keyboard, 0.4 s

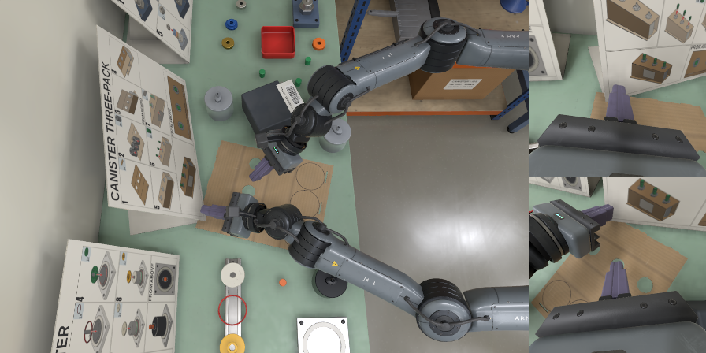R 2 878 302, -56 76 -34, -52 0 85, 0. L -117 908 219, -85 47 22, 25 0 97, 0. Base. Camera 954, 2 95 32, 100 -3 0

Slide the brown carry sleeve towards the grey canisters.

R> a16 f33 s17
